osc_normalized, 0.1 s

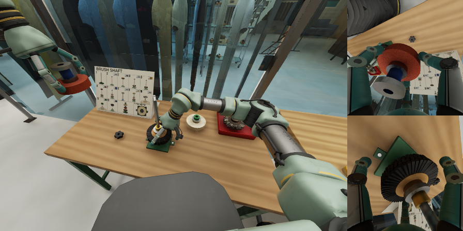R 486 4 73, 7 40 -91, 15 90 41, 142, tips 0 -84 145, 74 42 145, -75 43 145. L 516 309 369, -4 -24 -97, 16 96 -24, 91, tips 0 40 146, 54 -26 147, -53 -26 147. Base. Head -7 43. Camera 109 -8 554, 72 -9 -69, -12 -99 0

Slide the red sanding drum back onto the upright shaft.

[0.001, 0.001, 0.010, 0.000, 0.000, 0.000, -1.00, 0.000, 0.000, 0.000, 0.000, 0.000, 0.000, 0.000, 0.000, 0.000, -0.004, -0.010, -0.003, 0.000, 0.000, 0.000, -0.06, 0.000, 0.000, 0.000, 0.000, 0.000, 0.000, 0.000, 0.000, 0.000, 0.000, 0.000, 0.000, 0.000, 0.000]
